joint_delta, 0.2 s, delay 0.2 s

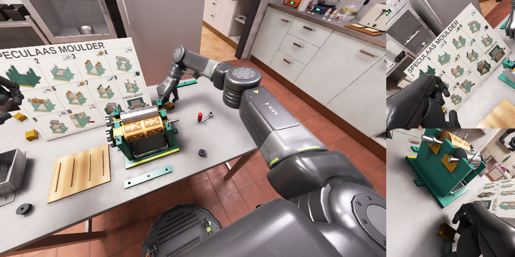R joints 96 17 -97 34 132 -87 -98, 615 -143 814, 0 1 -100, -36 93 1, 24, tips 16 20 106, 16 74 107, 6 44 74, -10 40 66, -22 39 59. L joints 136 62 -109 111 88 -68 40, 510 260 1012, 0 0 -100, -98 19 0, 17, tips 17 -24 107, 17 -70 108, 6 -43 74, -10 -40 66, -21 -39 60. Torso joints 191. Base. Camera 142 -32 1266, 53 -29 -80, -40 -91 6

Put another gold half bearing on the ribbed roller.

R493498502496496504496497t500501500i500499500m500499500r500500501l500500500 L500500500500500500500501t500500500i500499500m500500500r500500500l500500499 B500500500
